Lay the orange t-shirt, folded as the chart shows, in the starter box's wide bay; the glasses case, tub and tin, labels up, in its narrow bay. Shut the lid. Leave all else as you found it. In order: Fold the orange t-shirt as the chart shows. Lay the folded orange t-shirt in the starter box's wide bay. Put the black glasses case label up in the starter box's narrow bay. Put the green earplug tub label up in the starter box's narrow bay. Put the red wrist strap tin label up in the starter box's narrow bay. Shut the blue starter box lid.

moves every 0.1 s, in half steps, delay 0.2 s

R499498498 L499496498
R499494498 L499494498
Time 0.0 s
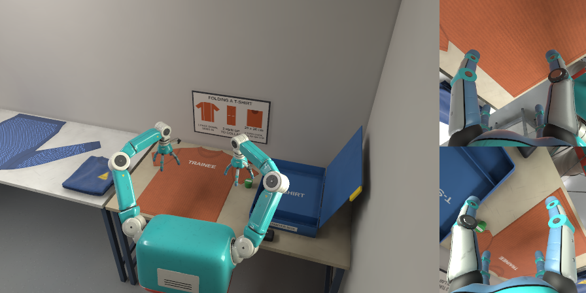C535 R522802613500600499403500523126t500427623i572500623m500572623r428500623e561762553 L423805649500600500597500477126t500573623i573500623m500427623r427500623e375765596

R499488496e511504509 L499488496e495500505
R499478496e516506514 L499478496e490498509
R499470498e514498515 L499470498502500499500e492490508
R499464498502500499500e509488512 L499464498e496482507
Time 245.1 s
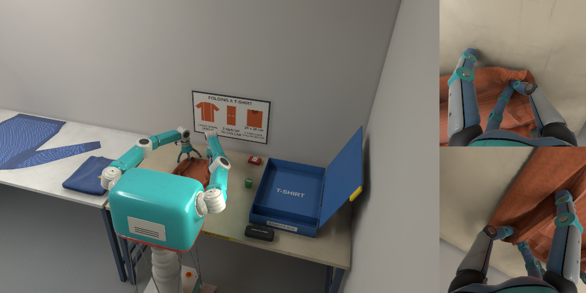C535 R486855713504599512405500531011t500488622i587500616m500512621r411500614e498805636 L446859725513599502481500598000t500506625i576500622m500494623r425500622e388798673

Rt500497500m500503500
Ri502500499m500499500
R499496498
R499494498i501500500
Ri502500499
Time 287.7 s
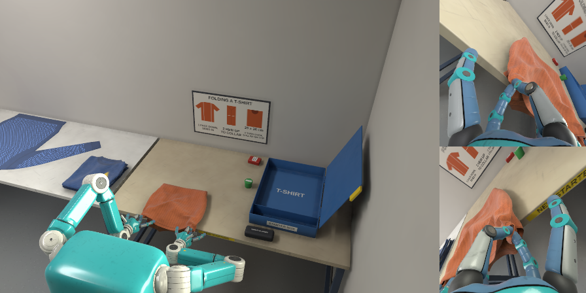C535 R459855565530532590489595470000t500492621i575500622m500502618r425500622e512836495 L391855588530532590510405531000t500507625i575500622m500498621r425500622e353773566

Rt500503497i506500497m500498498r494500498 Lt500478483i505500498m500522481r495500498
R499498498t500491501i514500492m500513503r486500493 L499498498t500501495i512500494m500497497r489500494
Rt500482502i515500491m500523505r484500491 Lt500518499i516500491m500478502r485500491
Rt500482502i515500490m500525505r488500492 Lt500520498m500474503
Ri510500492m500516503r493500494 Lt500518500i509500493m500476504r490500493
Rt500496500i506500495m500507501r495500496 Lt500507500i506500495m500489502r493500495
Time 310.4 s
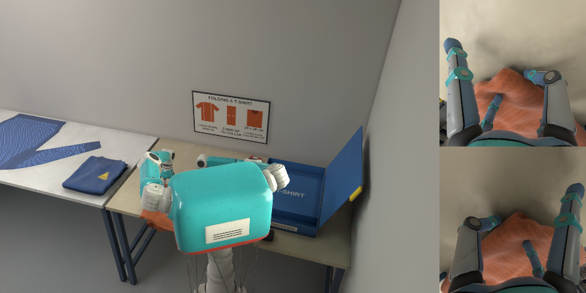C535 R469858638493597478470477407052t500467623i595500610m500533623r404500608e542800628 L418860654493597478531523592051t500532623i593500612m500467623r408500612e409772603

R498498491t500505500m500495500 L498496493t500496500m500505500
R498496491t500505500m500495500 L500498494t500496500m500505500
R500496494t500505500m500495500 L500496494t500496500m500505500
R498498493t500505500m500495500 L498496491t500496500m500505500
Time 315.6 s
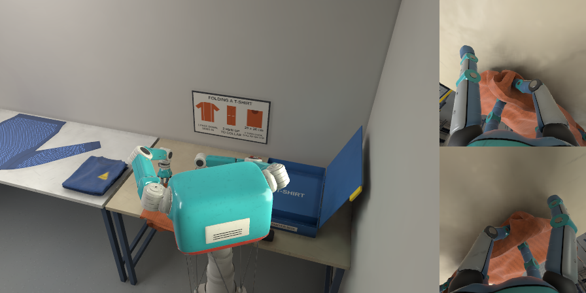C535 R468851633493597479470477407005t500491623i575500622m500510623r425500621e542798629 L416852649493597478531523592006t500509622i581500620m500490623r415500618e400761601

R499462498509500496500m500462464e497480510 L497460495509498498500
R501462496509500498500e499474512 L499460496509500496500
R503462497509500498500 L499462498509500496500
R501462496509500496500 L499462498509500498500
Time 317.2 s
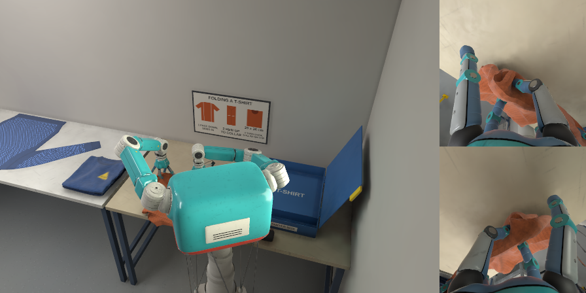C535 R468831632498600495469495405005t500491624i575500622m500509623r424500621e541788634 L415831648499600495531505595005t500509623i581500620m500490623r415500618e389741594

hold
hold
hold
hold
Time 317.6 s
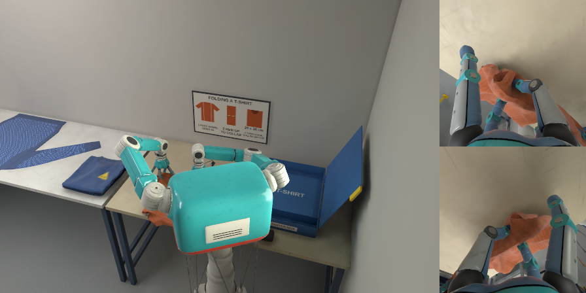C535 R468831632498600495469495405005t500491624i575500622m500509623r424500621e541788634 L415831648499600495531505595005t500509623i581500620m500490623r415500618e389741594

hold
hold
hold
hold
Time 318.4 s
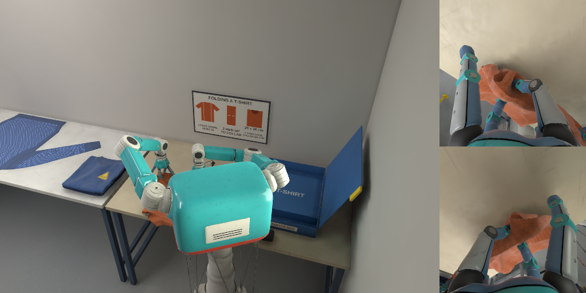C535 R468831632498600495469495405005t500491624i575500622m500509623r424500621e541788634 L415831648499600495531505595005t500509623i581500620m500490623r415500618e389741594

hold
hold
hold
hold
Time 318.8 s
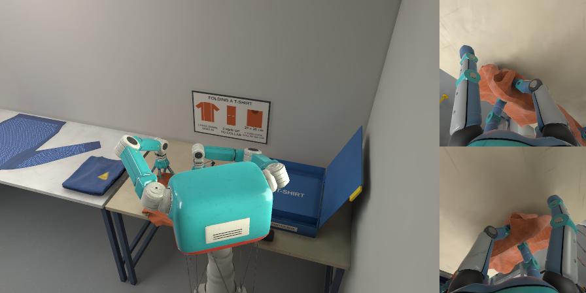C535 R468831632498600495469495405005t500491624i575500622m500509623r424500621e541788634 L415831648499600495531505595005t500509623i581500620m500490623r415500618e389741594

hold
hold
hold
hold
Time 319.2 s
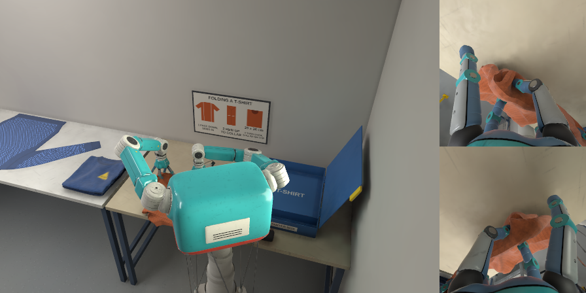C535 R468831632498600495469495405005t500491624i575500622m500509623r424500621e541788634 L415831648499600495531505595005t500509622i581500620m500490623r415500618e389741594

hold
hold
hold
hold
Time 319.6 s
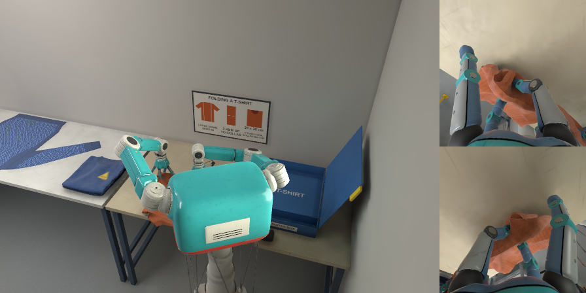C535 R468831632498600495469495405005t500491624i575500622m500509623r424500621e541788634 L415831648499600495531505595005t500509622i581500620m500490623r415500618e389741594

hold
hold
hold
Ri496500501
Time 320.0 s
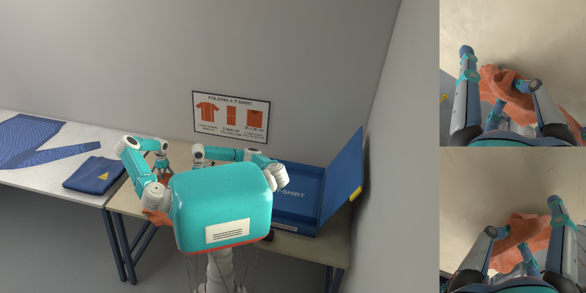C535 R468831632498600495469495405005t500491624i575500622m500509623r424500621e541788634 L415831648499600495531505595005t500509622i581500620m500490623r415500618e389741594

Ri487500504
Ri487500504
Ri488500503
Ri491500501
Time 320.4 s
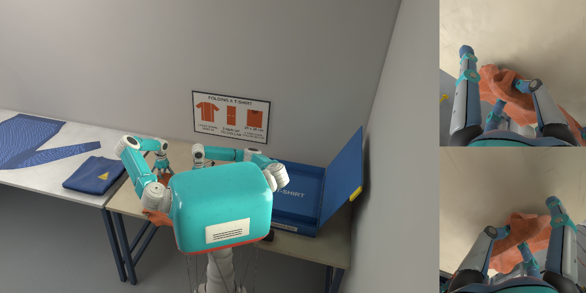C535 R468831632498600495469495405005t500491624i568500624m500509623r424500621e541788634 L415831648499600495531505595005t500509622i581500620m500490623r415500618e389741594

Ri493500500
Ri494500500
Ri494500500
Ri494500499
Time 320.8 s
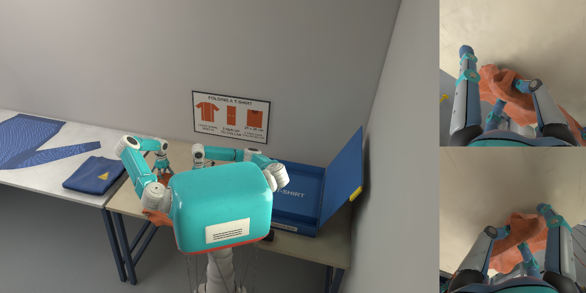C535 R468831632498600495469495405005t500491624i556500626m500509623r424500621e541788634 L415831648499600495531505595005t500509622i581500620m500490623r415500618e389741594

Ri494500499
Ri495500499
Ri495500498
Ri495500498
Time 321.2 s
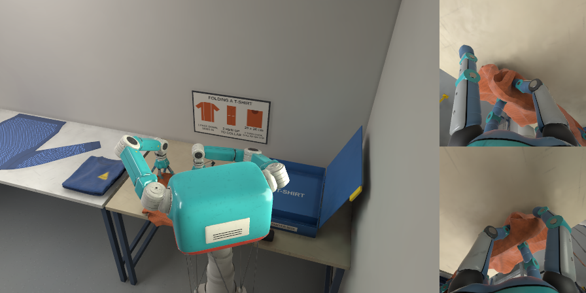C535 R468831632498600495469495405005t500491624i549500625m500509623r424500621e541788634 L415831648499600495531505595005t500509622i581500620m500490623r415500618e389741594

Ri496500499
hold
hold
hold
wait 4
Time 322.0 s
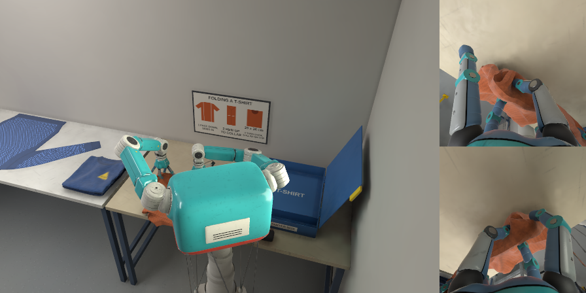C535 R468831632498600495469495405005t500491624i543500623m500509623r424500621e541788634 L415831648499600495531505595005t500509622i582500620m500490623r415500618e389741594

hold
R501492498 L499492498502500501500
R501486498502500499500 L499486498
R501478498504500499500 L501476498504500499500
R501470496504500499500e497474510 L501470498505500497500
R503462497507500498500e498458514 L501462498507500498500
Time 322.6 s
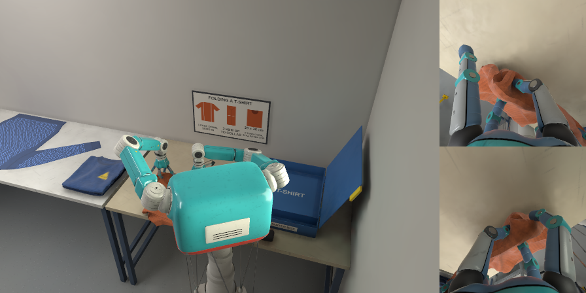C535 R468830632499600496469496405005t500491624i543500623m500509623r424500621e541786634 L415830648499600496531504595005t500509622i582500620m500490623r415500618e388740593

R502456499509500496500e495456511 L502456499509500498500
R502452499507500496500e495456509 L502452499509500498500
R503452497507500498500e495446511 L502452499507500496500
R503452497509500498500e499442510 L501452498507500496500
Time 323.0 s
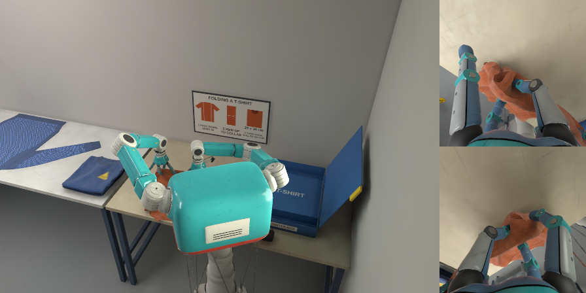C535 R468821632500600502469502405005t500491624i543500623m500509623r424500621e540777636 L415822648500600502531498595005t500509622i582500619m500490623r415500618e386734589

R501452498509500496500e492440506 L501452498509500498500
R501452498507500498500e491446504 L501452498509500498500
R501452498507500498500e498452501 L502454499507500498500
R501452498509500498500e494448500 L502452501507500496500
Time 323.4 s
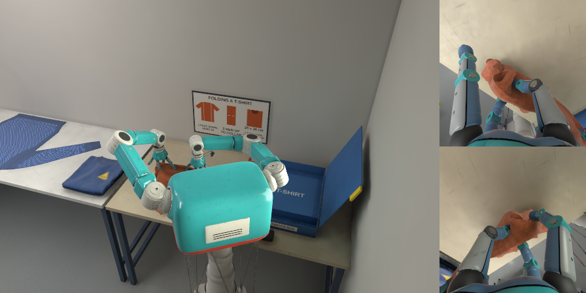C535 R468812632503600508469508405005t500491624i543500623m500509623r424500621e539764638 L416812649502600508531492595005t500509623i582500619m500490623r415500618e383728585

R502454499509500496500e494450498 L502452501509500496500e493478480
R503454497507500496500e491452495 L501456498509500498500
R501448498509500496500e494440492 L501450504511500497500e493476481
R502456501511500497500e494452492 L501456502511500497500
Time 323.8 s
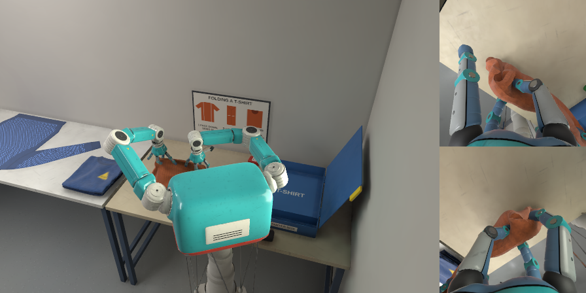C535 R469802632505599514469515406005t500491624i543500623m500509622r424500621e537753638 L416802649505599514531485594005t500509623i582500619m500490623r415500618e382722581

R501454504511500497500e494464492 L501454502509500496500
R502448507511500497500e494454490 L502448507511500497500
R507452506511500497500e499444487 L505454505511500497500
R506454508511500497500e499450487 L504454507511500497500
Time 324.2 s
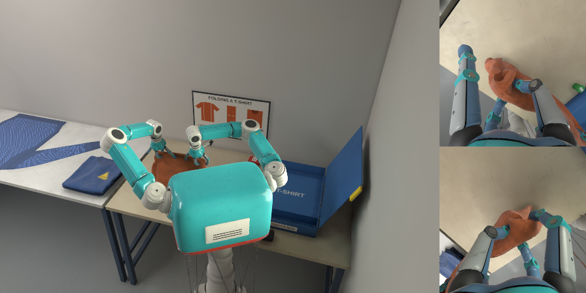C535 R469792633507597522470523407004t500491624i543500623m500508622r424500621e536743636 L416792651507597522530477592005t500509623i582500619m500491623r415500618e380719576

R504454509509500496500e500452485 L504454509511500497500
R504454509509500496500e500450484 L504456509509500496500
R506456508511500497500e500456484 L504456509509500496500
R508458508511500497500 L508456508509500496500
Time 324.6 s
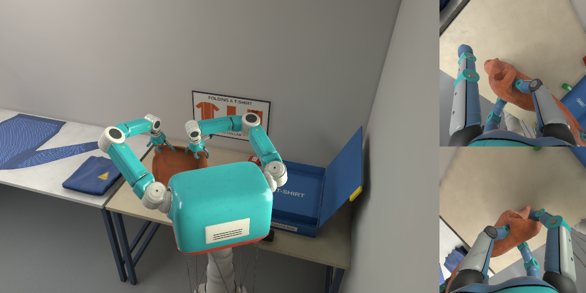C535 R470782636510595529470531410004t500491624i543500623m500508622r424500621e536731633 L417782653510595530530469590005t500509623i582500619m500491622r415500618e379717573

R510458509509500498500e506466487 L511458507509500498500
R516458510507500498500e512458485 L514458508509500498500
R521458508507500498500e516464488 L518460509509500498500
R523460506507500498500e519474493 L525462509507500498500
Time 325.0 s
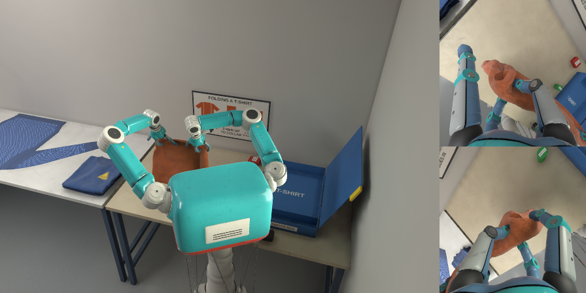C535 R472774639511593536471538412004t500491624i543500624m500508622r424500621e538723629 L419774656512593536529463588005t500509623i583500619m500491622r415500618e380714572

R527462507507500496500e520476493 L527462509507500498500
R531462508509500496500e523470490 L528462510509500496500
R530464506509500498500e527462484 L529464508509500496500
R528468505507502498500e524470488 L526468505507500498500
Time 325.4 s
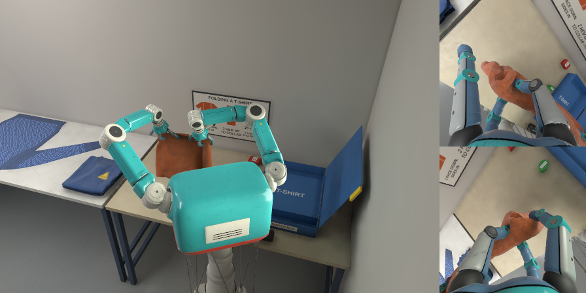C535 R477766641514590541472543414004t500491624i543500624m500508622r424500621e543717628 L424766658513590541529457586005t500509623i583500619m500491622r415500618e383712572

R523474506e519484493 L524472504504500499500
R515482504502500499500 L515480504504498499500
R512486501 L510488503
R507490498502500499500
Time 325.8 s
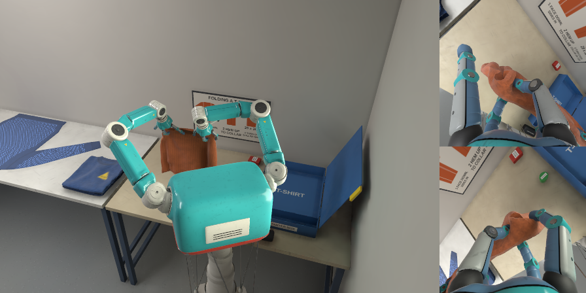C535 R482760643515588544472547416004t500491624i543500624m500508622r425500621e547712626 L430760660515588545528453584005t500509623i583500619m500491622r415500618e386710573

hold
R501498498
hold
L501496498
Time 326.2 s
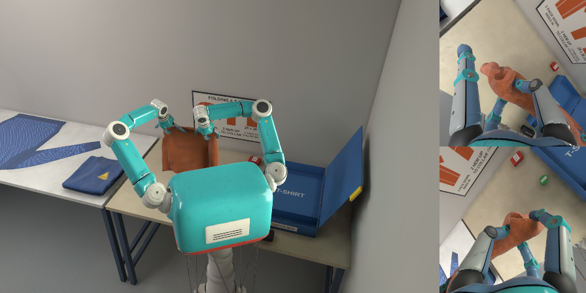C535 R484759643515588545473548417004t500491624i543500624m500508622r424500621e548712625 L431759660515588545527452584005t500509623i583500619m500491622r415500618e386710573

hold
hold
hold
hold
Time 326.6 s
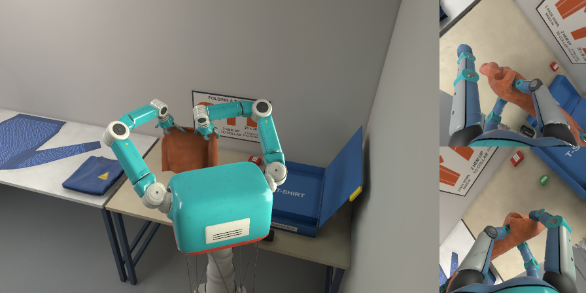C535 R483759643515588545473548417004t500491624i543500624m500508622r425500621e548712625 L431759660515588545527452584005t500509623i583500619m500491622r415500618e386710573

hold
hold
hold
hold
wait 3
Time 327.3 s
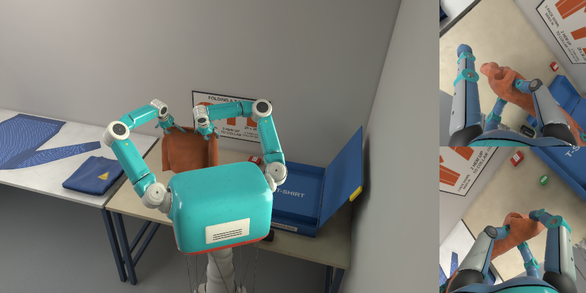C535 R483759643515588545473548417004t500491624i543500624m500508622r425500621e548712625 L431759660515588545527452584005t500509623i583500619m500491622r415500618e386710573

hold
B500500498
B500500490
B501500479
B501499468
